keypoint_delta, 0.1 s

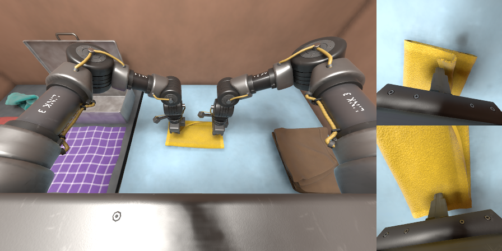R 140 629 361, 0 100 3, 4 -3 100, 0. L -60 628 370, 0 100 3, 4 -3 100, 0. Base. Head 0 57. Camera 1504, 0 84 54, 100 0 0

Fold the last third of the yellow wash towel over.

R500504500500500496500500505 L499505500 B500500500
